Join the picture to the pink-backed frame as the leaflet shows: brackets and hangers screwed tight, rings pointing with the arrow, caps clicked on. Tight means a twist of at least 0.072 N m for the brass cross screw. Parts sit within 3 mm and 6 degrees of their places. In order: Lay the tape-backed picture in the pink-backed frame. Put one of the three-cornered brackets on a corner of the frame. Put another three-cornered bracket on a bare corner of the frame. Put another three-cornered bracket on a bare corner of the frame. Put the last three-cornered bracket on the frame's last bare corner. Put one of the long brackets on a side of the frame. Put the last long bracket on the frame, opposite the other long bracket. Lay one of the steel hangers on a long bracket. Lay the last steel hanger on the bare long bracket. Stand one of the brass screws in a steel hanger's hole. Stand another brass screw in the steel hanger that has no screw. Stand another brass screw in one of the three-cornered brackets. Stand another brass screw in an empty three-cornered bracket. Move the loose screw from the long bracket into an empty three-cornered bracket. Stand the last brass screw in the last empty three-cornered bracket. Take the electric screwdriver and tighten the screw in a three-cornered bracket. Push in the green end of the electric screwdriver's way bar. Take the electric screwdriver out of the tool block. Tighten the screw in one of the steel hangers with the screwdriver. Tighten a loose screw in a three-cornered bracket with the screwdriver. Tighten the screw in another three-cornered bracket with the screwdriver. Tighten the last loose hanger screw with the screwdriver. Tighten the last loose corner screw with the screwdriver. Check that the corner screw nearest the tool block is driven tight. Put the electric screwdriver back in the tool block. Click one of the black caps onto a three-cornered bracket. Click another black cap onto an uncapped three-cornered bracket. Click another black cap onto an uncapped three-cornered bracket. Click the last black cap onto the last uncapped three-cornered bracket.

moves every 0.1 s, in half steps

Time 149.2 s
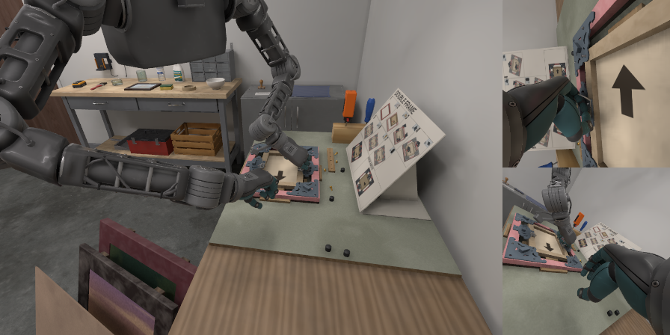C531 R504609388530592527570460560025t515527625i524567626m506567625r490540566e394537345 L542628461544571555435482574000t518463606i519448607m506457568r490459560e534556533

Li500501500
Lt500498499i500502500
Lm500499500
Lt500497499i500503499m500499499r500500499
Lt500498499i500502499
Lt500501500i500497500m500500501r500500501
Lt500507501i499490501m500500502r500501505
Lt500509502i498487501m500502505r500501506
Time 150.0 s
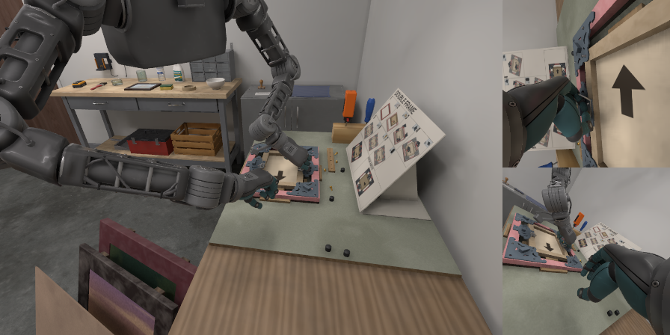C531 R504609388530592527570460560025t515527625i524567626m506567625r490540566e394537345 L542628461544571555435482574000t518465606i519443607m507456568r490459563e534556533

Lt500508502r500501505
Lt500504500i499493500m500501504
Li500498500m500499503
hold
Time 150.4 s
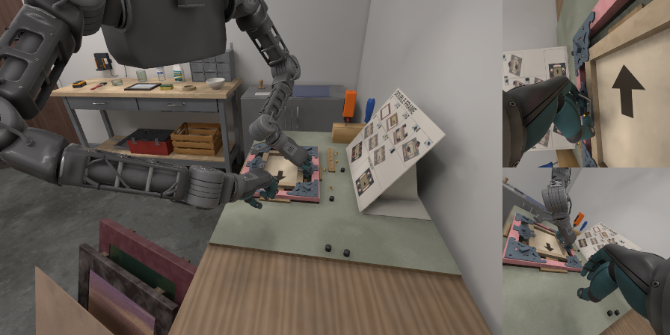C531 R504609388530592527570460560025t515527625i524567626m506567625r490540566e394537345 L542628461544571555435482574010t518471606i518435608m507457574r490460566e534556533

hold
hold
L500498500
L500494500
L500488500
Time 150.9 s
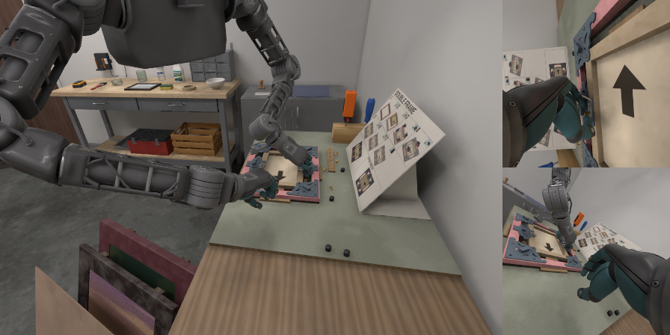C531 R504609388530592527570460560025t515527625i524567626m506567625r490540566e394537345 L542627461544571555435482574010t518471606i518435608m507457574r490460566e534556533

L500480500
L500472500
L500464500
L500464500
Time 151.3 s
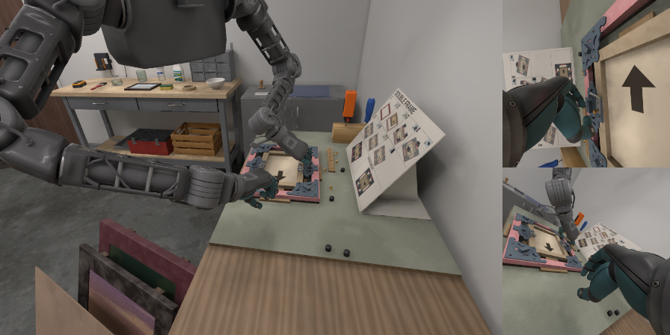C531 R504609388530592527570460560025t515527625i524567626m506567625r490540566e394537345 L542621461544571555435483574010t518471606i518435608m507457574r490460566e535554534

L500478500
hold
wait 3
Lt501500500i500499501
Lt518491503i499487507m499500510r500500503
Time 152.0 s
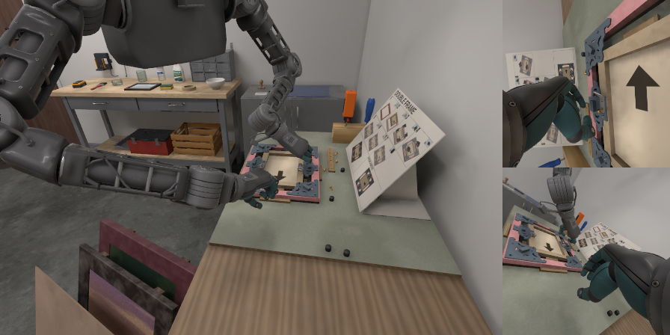C531 R504609388530592527570460560025t515527625i524567626m506567625r490540566e394537345 L542619461544571555435482574010t519470606i518434609m507457574r490460566e535554535

Lt538474498i500464510m498483538r499498522
Lt545456486i505436496m497436549r496466551
Lt529446473i509439483m499402523r493413539
Lt501448468i509462480m500410488r494404508
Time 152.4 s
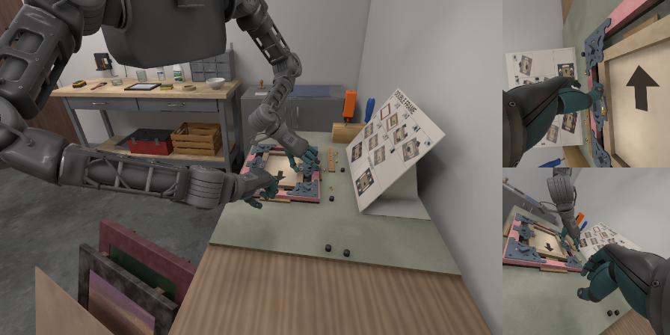C531 R504609388530592527570460560025t515527625i524567626m506567625r490540566e394537345 L542619461544571555435482574034t570420590i523364605m504377623r484401621e535554535

Lt490467477r497435483
Lt490486488i501498498m500490492r499475484
Lt497502503i496514514m500513509r499494495
Lt497518512i490545528m499555520r500524514
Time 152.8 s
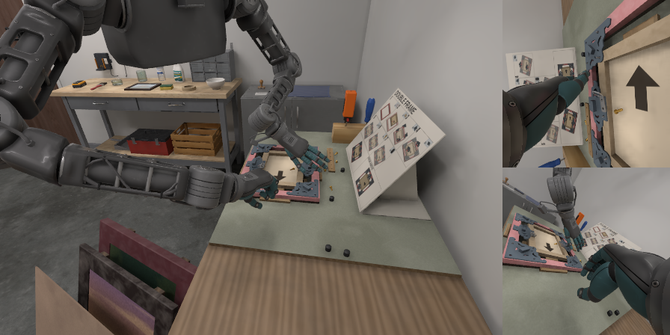C531 R504609388530592527570460560025t515527625i524567626m506567625r490540566e394537345 L542619461544571555435482574021t559399576i524366608m504360614r482360602e535554535

Lt488532515i491575526m500592495r504577512
Lt475542507i496574511m502585463r507595475
Lt469541497i500546500m504547451r507568448
Lt477529493r503524456
